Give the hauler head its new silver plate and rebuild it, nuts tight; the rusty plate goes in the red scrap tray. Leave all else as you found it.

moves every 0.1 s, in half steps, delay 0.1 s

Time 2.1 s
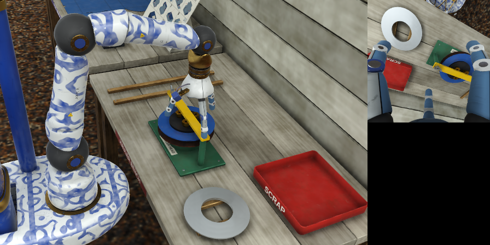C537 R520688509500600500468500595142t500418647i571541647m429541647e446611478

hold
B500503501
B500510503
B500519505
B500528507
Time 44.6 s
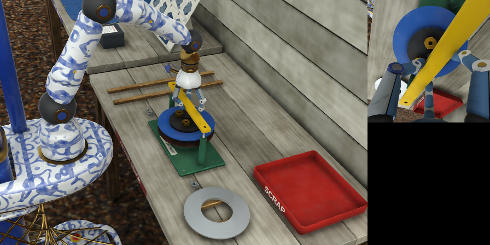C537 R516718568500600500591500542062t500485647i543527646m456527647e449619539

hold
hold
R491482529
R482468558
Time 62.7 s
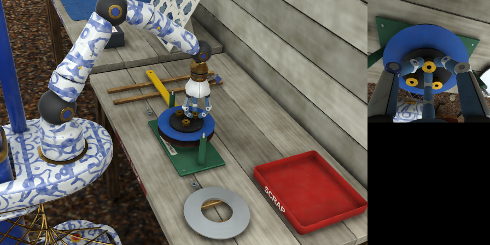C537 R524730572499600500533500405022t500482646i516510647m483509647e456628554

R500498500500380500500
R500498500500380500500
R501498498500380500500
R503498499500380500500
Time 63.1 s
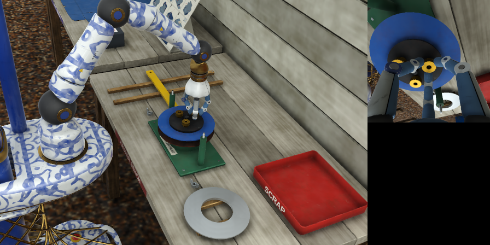C537 R524730572500600500589500455022t500481647i517510647m483509647e457627550

R502498501500380500500
R502498501499378502500m518493491
R500498500499380502500
R500498500500380500500
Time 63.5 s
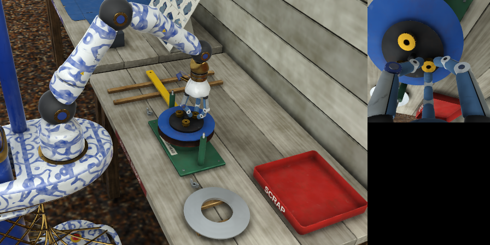C537 R524730572499600499586501550022t500481647i517509647m483509647e460626544

R502498501502380501500
R502498501502380501500
R500500500500380500500
R500500500500380500500
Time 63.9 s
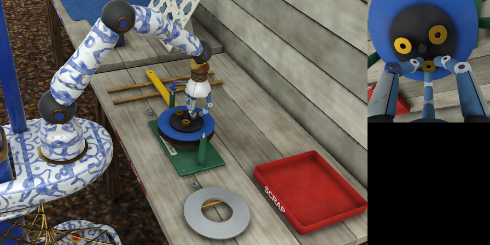C537 R524730572500600500527500596022t500481647i517509647m483509647e462626540

R500498500500380500500
R500498500500380500500
R499500502500380500500
R499500502500380500500
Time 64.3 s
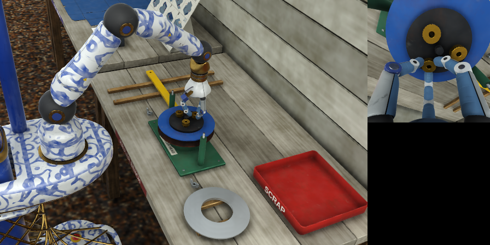C537 R524730572500600500443500582022t500481647i517509647m483509647e464627535

R500500500500378500500
R500500500500378500500
R500500500500380500500
R500500500500380500500
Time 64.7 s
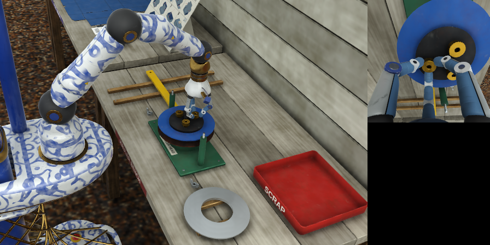C537 R524730572500600500400500507022t500481646i517509647m483509647e467628529

R500500500500388500500
R500500500500430500500
R500500500500474500500
hold
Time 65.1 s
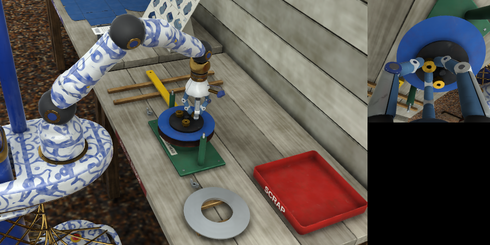C537 R524730572500600500416500446022t500482646i517509647m483509647e470630524

hold
Rt500510495i487493493m514494493
R500500500500502500500t500503499i495498498m505498498
R500500500500504500500t500499500i501500500m499500500
R500498500500512500500t500499500i501500500m499500500
R500494500500550500500t500498500i501501500m499501500
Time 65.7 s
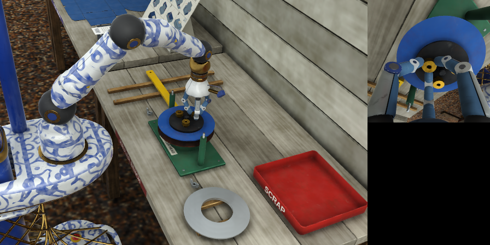C537 R524729572500600500414500448025t500480647i519510647m482510647e470630525

R500490500500594500500t500498500i501501500m498501500
R500492500500616500500t500496500i503502500m497502500
R500496500500620500500
R500500500500620500500
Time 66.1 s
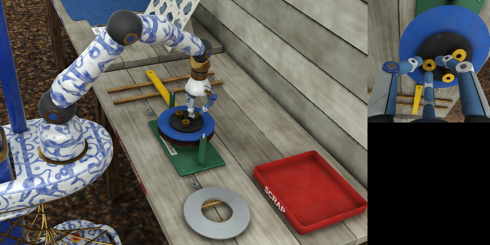C537 R524728572500600500400500502029t500478647i520511647m480511647e467628528

R500500500500620500500
R500500500500622500500i500500499
R500498500500622500500
R500498500500620500500
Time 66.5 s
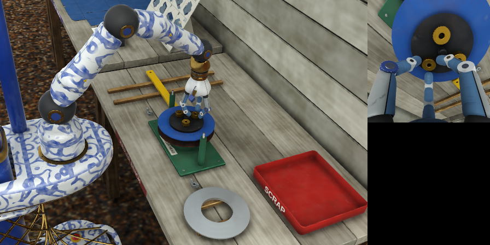C537 R525728572500600500447500585033t500475647i522512647m479512647e464626535

R500500500500620500500
R500500500500620500500
R500500500500620500500
R500500500500620500500
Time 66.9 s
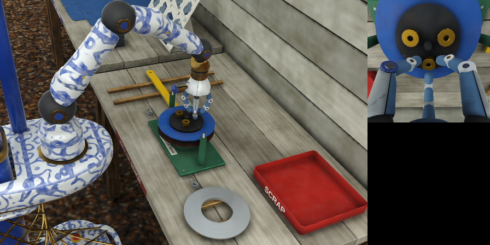C537 R525728572500600500521500598033t500475647i522512646m479512647e462626538

R500500500500620500500
R500498500500620500500
R500498500500622500500
R500500500500620500500
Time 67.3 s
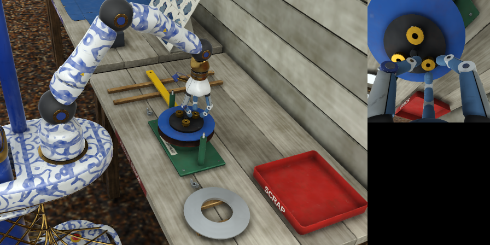C537 R524728572500600500589500546033t500475647i522512646m479512647e460626543

R498500499500620500500
R498500499500620500500
R500500500500622500500
R500500500500620500500
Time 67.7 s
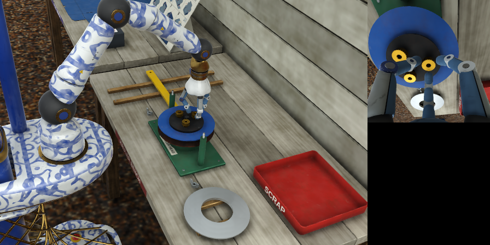C537 R524728572499600500592501460033t500475647i522512646m479512647e458626548

R500498500500620500500
R500498500500620500500
R500500500498620499500
R500500500498620499500
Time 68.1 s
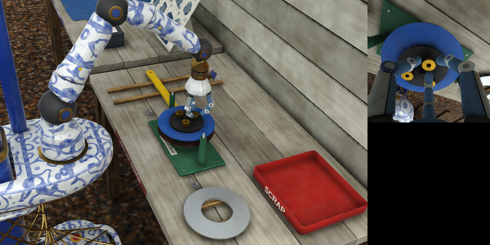C537 R524728572499600500528500404033t500475647i522512646m479512647e456627553

R500500500500620500500
R500500500501622498500
R500500500500620500500
R498504499500620500500
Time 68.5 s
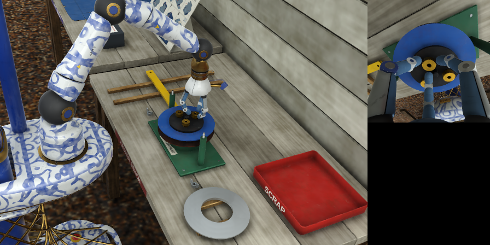C537 R524728572500600500434500425033t500475647i522512646m479512647e453629561

R500508500500612500500
R500508500498572499500e494514528
Re497508516
hold
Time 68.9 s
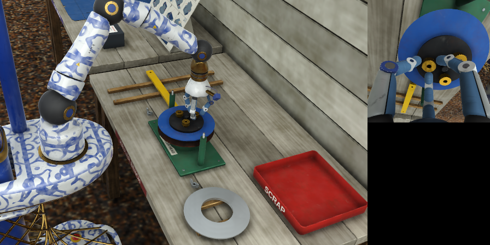C537 R524729572500600500402499478033t500475647i522512646m479512647e452632565

hold
Rt500505500i496498500m505497500
R500500500500498500500e498504508
R500500500500496500500t500505500i496498500m505497499e497506512
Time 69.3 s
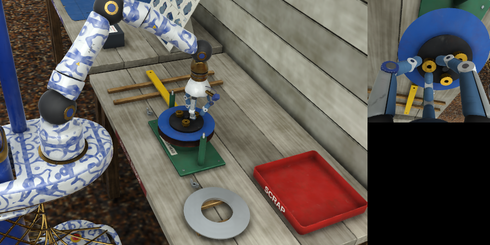C537 R524730572500600499402499480029t500478647i520511647m481511647e451632566

R500500500500496500500t500505500i495498500m501499499e497506512
R500500500500496500500t500503499i497499499m505497498e497504505
R500500500500488500500t500507496i491495495m511494495
R500500500500450500500t500509495i488493493m514492493
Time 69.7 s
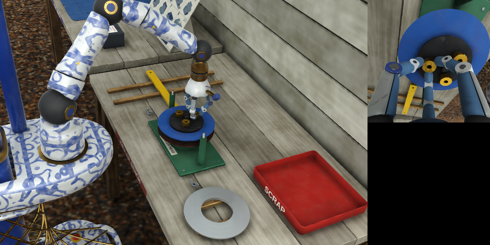C537 R524730572500600499403499474024t500481647i518510647m482510647e451633568

R500498500500406500500i489493494
R498498499500384500500t500509496i489493494m514493493
R500498500502380501500t500510495i487492493m515492492
R500498500500380500500t500512495i486492493m517491492
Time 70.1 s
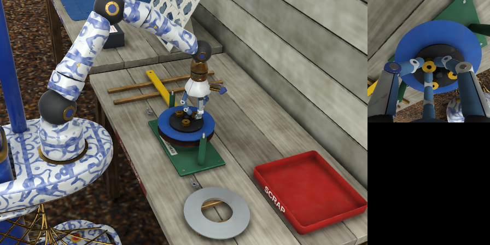C537 R524730572500600500448500415022t500481646i517510646m483509646e453630562

R501498498500378500500t500512494i485491492m518491491
R501498498500380500500
R501498498500380500500
R500498500500380500500
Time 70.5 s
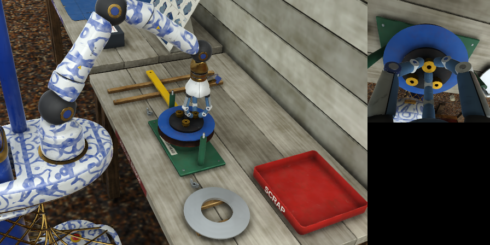C537 R524730572500600500533500405022t500481646i517509646m483509647e455628555

R502498501500380500500
R502498501500380500500
R503498499499380502500
R502498501499380502500
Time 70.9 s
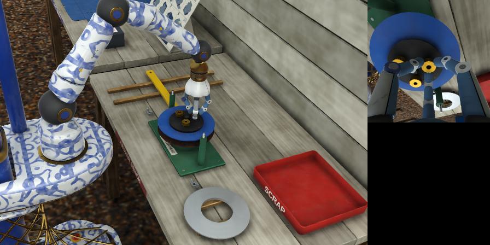C537 R524730572500600499589500455022t500481646i517509646m483509647e457627551

R502498501502380501500
R500498500502380501500
R500498500500378500500
R500498500500378500500
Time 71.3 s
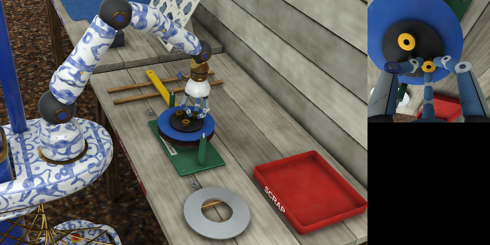C537 R524729572500600499586500550022t500481646i517509646m483509646e460626544

R500498500500380500500
R500498500499380502500
R500498500499380502500
R500498500500380500500
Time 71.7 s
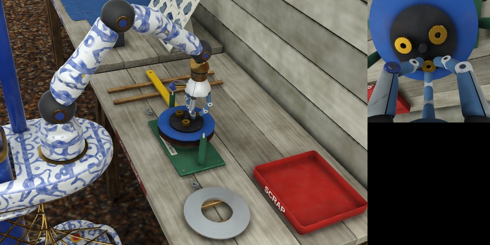C537 R524729572500600499527501596022t500481646i517509646m483509646e461626540

R500498500502380501500
R500498500500380500500
R500498500500380500500
R500498500500378500500
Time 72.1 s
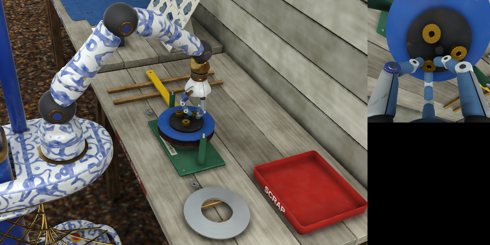C537 R524729572500600500434500575022t500481646i517509646m483509646e465627534

R500500500500380500500
R500500500500380500500
R500498500500380500500
R500498500500380500500
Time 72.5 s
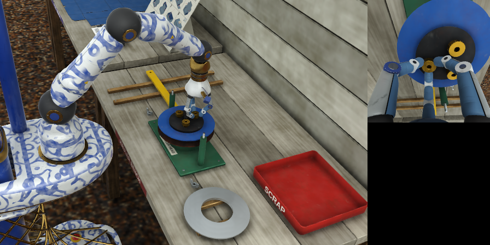C537 R524729572500600500400500508022t500481646i517509646m483509646e467628530

R500500500500388500500
R500500500500428500500e514510475
R500498500500472500500
Rt500510496i487493494m515493493
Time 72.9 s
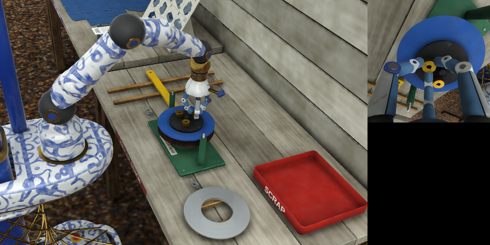C537 R524729572500600500416500446022t500481646i517509646m483509646e470630525

Rt500509497i489494495m513494494
Rt500506497i492496496m509496496
R500500500500502500500t500502499i497498499m503498499
R500500500500504500500t500500499i500500499m499500500
Rt500499500i501500500m499500500
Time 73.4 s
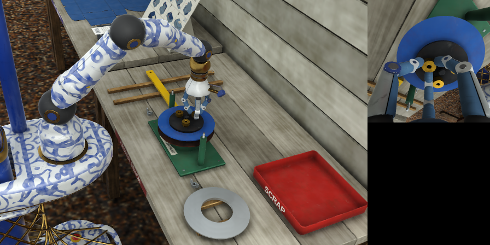C537 R524729572500600500416499446023t500481646i518509646m483510647e470630524

R500500500500512500500t500498500i501501500m499501500
R500496500500552500500t500498500i502501500m498501500
R500492500500594500500t500498500
R500494500500616500500
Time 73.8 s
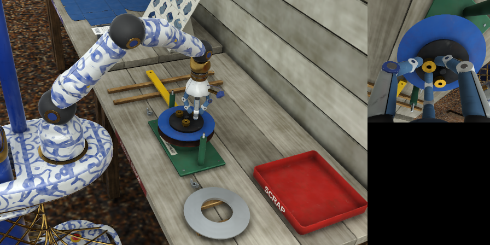C537 R525729572500600500408499461028t500478646i520510646m481511647e469630525

R500498500500618500500t500499500m498501499
R500500500500620500500t500499500i500501500
R500498500500620500500t500498500m499501500
R498498499500620500500i501501500
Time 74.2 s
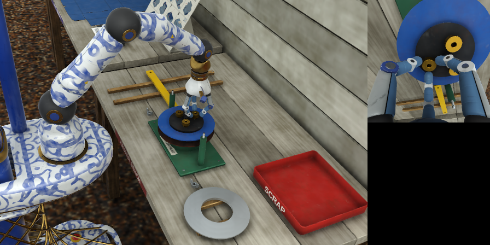C537 R525728572499600500410500544031t500477646i521511646m479512646e466627530

R498500499500622500500
R500500500500620500500
R502498501500620500500
R502498501500620500500
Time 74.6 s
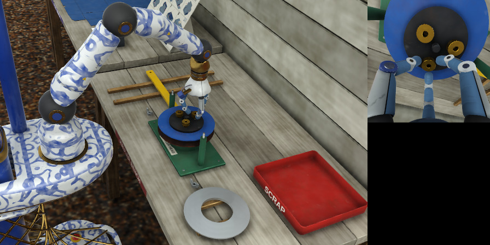C537 R524728572500600500488500599033t500475646i522512646m479512647e463626537

R500500500500622500500
R500500500500620500500
R500500500500620500500
R500500500500620500500
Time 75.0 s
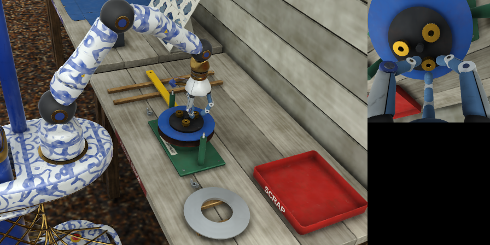C537 R525728572500600500569500572033t500475646i522512646m479512647e460626542

R498500499500620500500
R498498499500620500500
R500498500500620500500
R500500500500620500500
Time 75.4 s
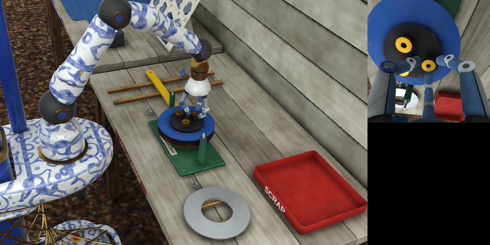C537 R524728572500600500600500503033t500475646i522512646m479512647e459626545

R500500500500620500500
R500500500500620500500
R500500500500620500500
R500500500500620500500
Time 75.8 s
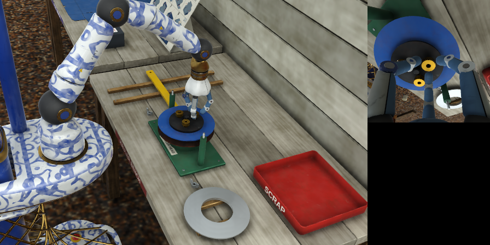C537 R524728572499600500566500425033t500475646i522512646m479512647e457627551

R500498500500622500500
R500500500500620500500
R500500500498620499500
R500500500498620499500
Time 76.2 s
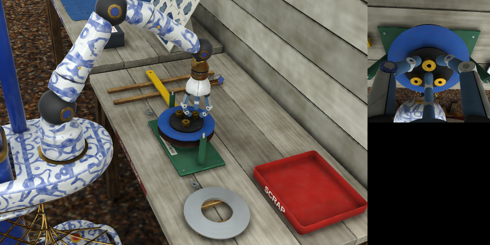C537 R524728572499600500484500401033t500475646i522512646m479512647e455628556

R500500500500620500500
R498504499500620500500
R500506500500612500500e488518541
R500504500498572499500
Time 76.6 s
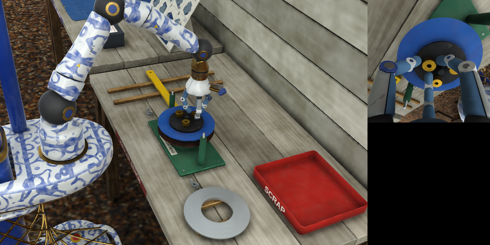C537 R524728572499600500413499450033t500475646i522512646m479512647e453630562

hold
R500500500500504500500
R500500500
Rt500502500i498499500m503498500
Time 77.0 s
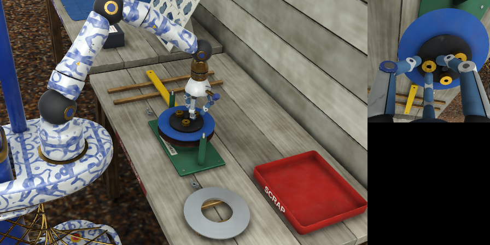C537 R524729572499600500402499480033t500475646i522512646m479512647e451632566

R500500500500498500500t500504500i496498500m505497500
Rt500504500e496504509
R500500500500496500500t500504500i496498500m505497499
Rt500504500i500501500m501500499e495506511
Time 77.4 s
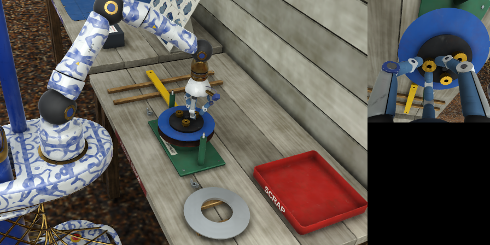C537 R524729572499600500402499479026t500479646i519511647m482510647e451632567

R501500498500496500500t500499500i499500499m502499499
R500500500500488500500t500504498i493496497m508495497
R498500499500448500500t500507496i488493494m513493494
R501498498500406500500t500508497i488493495m513493494
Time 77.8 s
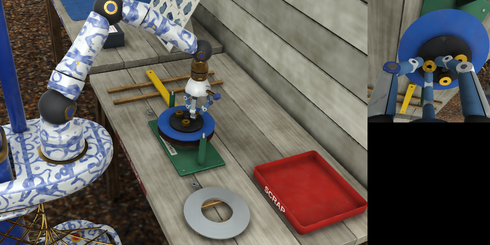C537 R524729572499600500405499470024t500480646i518511646m483509647e451633568

R501498498500384500500t500509497i489492495m513494494
R501498498500380500500t500510496i488491494m515494493
R501498498500380500500t500511495i487489492m517493491
R502498501500380500500i486489492m518493491
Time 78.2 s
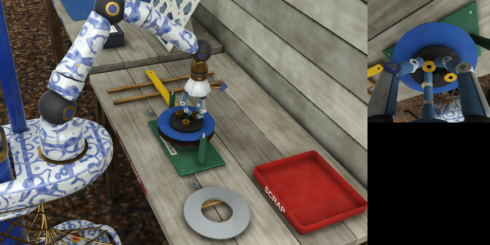C537 R524729572499600499468499405022t500481646i517511646m483508646e453629560

R502498501502380501500
R502498501502380501500
R502498501500380500500
R502498501500380500500
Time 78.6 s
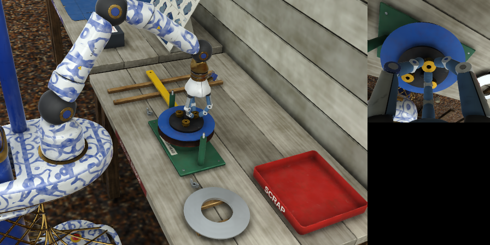C537 R524729572499600499553500415022t500481646i516510646m483508646e456627554

R502498501500380500500
R502498501500378500500
R502498501502378501500i487489492m518494491
R502498501502380501500
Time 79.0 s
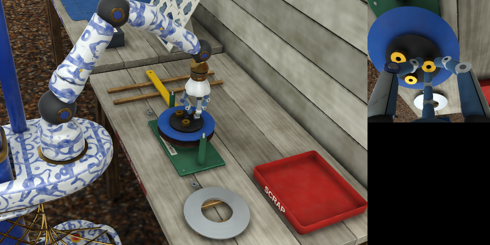C537 R524729572500600499597500476022t500481646i517510646m483508646e457626550

R501498503500380500500
R499498502500380500500
R499498502500380500500
R499498502500378500500
